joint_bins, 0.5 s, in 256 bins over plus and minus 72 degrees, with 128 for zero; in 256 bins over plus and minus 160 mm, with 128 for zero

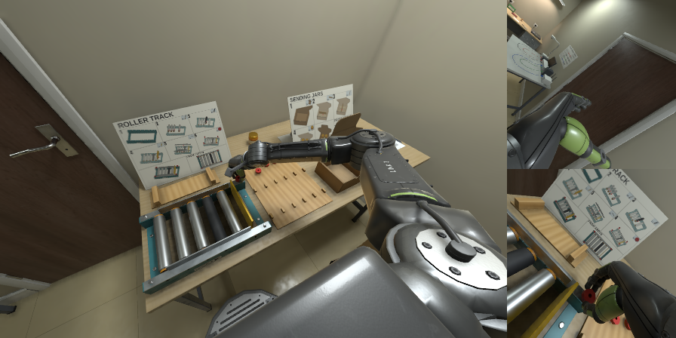R joints 72 48 -93 101 44 -51 55, 536 -175 80, 1 1 -100, 97 25 1, 22, tips 14 27 124, 24 63 125, 6 65 125, -10 43 56, -22 42 51. L joints -7 104 59 143 47 -97 165, 382 343 621, 99 -15 3, -14 -99 -2, 96, tips 15 12 123, 21 -106 124, 4 -106 125, -13 -107 122, -28 -104 102. Torso joints 458. Base. Head -26 47. Camera 94 -33 627, 61 -30 -73, -43 -90 0

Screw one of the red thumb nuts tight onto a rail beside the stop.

128 128 128 128 128 128 128 89 127 112 131 129 137 129 128 141 131 128 128 128 128 128 128 128 128 128 128 128 128 128 255 128 128 128 128 128 128 128 128 128 128 128 128 128 128 128 128 128 128 128 128 128
